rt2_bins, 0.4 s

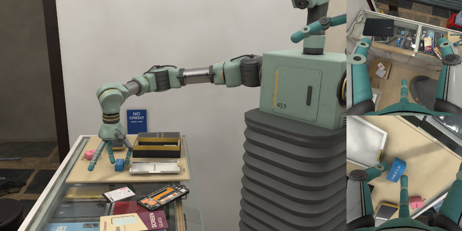R 525 -435 39, 0 -1 -100, 77 -64 0, 95, tips 0 -47 147, 98 56 127, -7 4 147. L 475 297 471, 68 -34 -65, -4 -90 43, 142, tips 0 82 147, 71 -41 147, -71 -41 147. Base. Camera 1065 596 552, -59 -75 -29, -78 62 0

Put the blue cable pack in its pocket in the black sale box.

0 128 128 128 128 128 128 89 128 133 128 128 128 128 128 128 128 128 128 128 128 128 128 0 128 128 128 128 128 128 128 128 128 128 128 128
